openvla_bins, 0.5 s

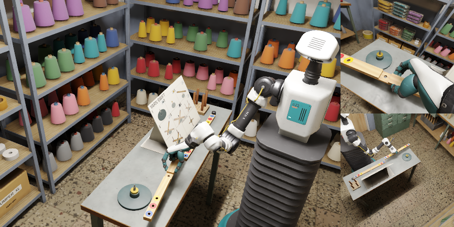R 8 246 1396, -17 97 19, -94 -21 25, 26, tips 15 28 124, 24 69 125, 8 69 125, -10 43 56, -22 42 51. Base. Camera 1044, 6 -85 -52

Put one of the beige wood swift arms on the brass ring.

130 126 129 128 128 128 29 128 128 128 128 128 128 128 128 128 128 128 128 128 128 128 136 125 132
